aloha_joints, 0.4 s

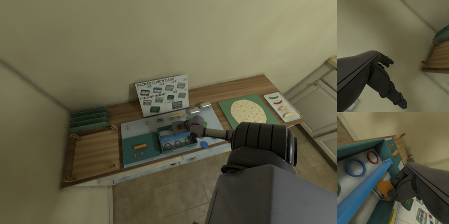R joints -35 31 108 39 -26 -55, 309 -400 98, 34 -29 -89, 68 73 2, 0, tips 15 38 124, 21 53 125, 5 52 125, -12 43 56, -28 40 51. L joints -32 7 139 153 41 -159, 386 238 296, 52 30 -80, -83 -7 -56, 96, tips 15 12 123, 26 -105 124, 5 -106 125, -16 -106 122, -40 -102 103. Torso joints 795. Base. Camera 191 -60 953, 23 -45 -86, -89 -46 0
[-0.550, 0.129, 2.419, 2.663, 0.717, -2.769, 1.00, 0.015, 0.012, 0.123, 0.026, -0.105, 0.124, 0.005, -0.106, 0.125, -0.016, -0.106, 0.122, -0.040, -0.102, 0.103, -0.613, 0.544, 1.877, 0.679, -0.445, -0.963, 0.00, 0.015, 0.038, 0.124, 0.021, 0.053, 0.125, 0.005, 0.052, 0.125, -0.012, 0.043, 0.056, -0.028, 0.040, 0.051, 0.795, 0.000, 0.000, 0.000]

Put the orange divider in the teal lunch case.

[-0.550, 0.130, 2.419, 2.663, 0.718, -2.769, 1.00, 0.015, 0.012, 0.123, 0.026, -0.105, 0.124, 0.005, -0.106, 0.125, -0.016, -0.106, 0.122, -0.040, -0.102, 0.103, -0.594, 0.525, 1.844, 0.709, -0.442, -1.014, 0.00, 0.017, 0.057, 0.116, 0.020, 0.041, 0.120, 0.005, 0.045, 0.121, -0.012, 0.043, 0.056, -0.027, 0.040, 0.051, 0.795, 0.000, 0.000, 0.000]
